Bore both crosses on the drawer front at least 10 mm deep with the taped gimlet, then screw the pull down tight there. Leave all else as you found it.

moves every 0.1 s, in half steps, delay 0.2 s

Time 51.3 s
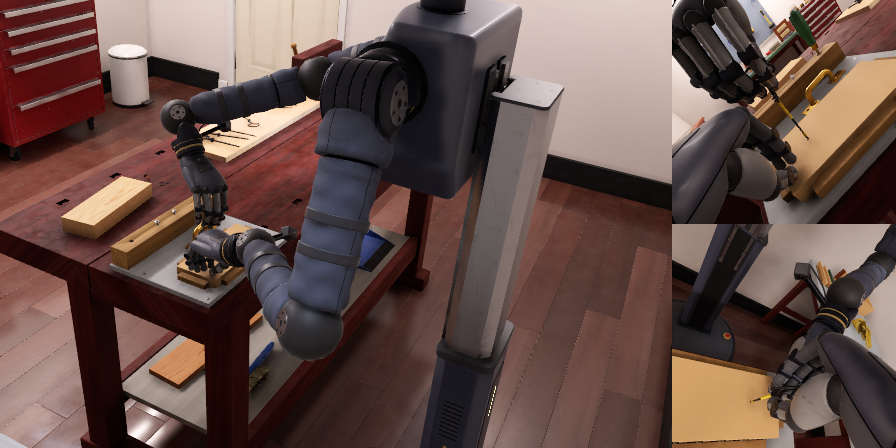C530 R447681564501600490565492424010t515532624i521557625m504556625r488558622l472560610e499616609 L449702549474592528563538432001t515461624i521445626m504445625r488444622l472442609e501653443

R500502502500504500500t499504500i500496500m500497500
R498502501500504500500t499504500i500496500
R498506500500504500500t500505500
R500508498500516498500t500505500
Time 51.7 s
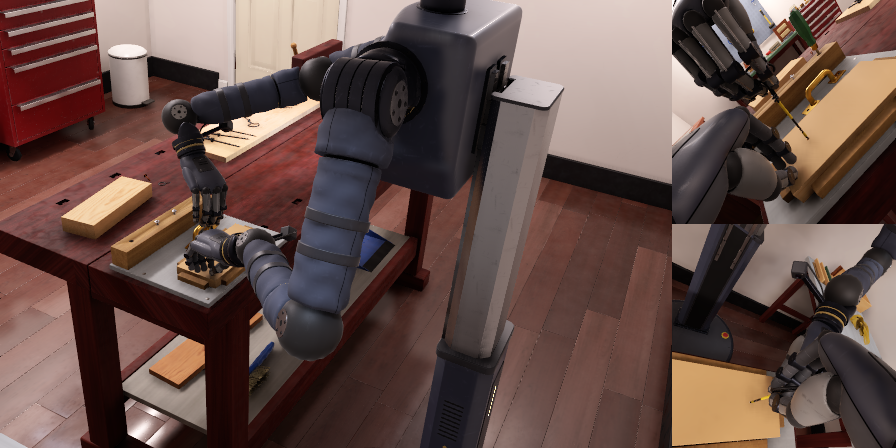C530 R448681565501600490563492423001t515536624i521552625m504552626r488552622l472554610e499617610 L449702549474592528563538432001t515461624i521445626m504445625r488444622l472442609e501653443

R503510497505554495500i500498499r500499500l500499500e536514549
R503508495510590494500t502518492i499489495m501495497r500496500l500496500e560518580
R506504493511604496500t505533482i498482491m501491495e570518586 Lt499518503
R509502490509602498500t507540475i498478489m501489494e567512575
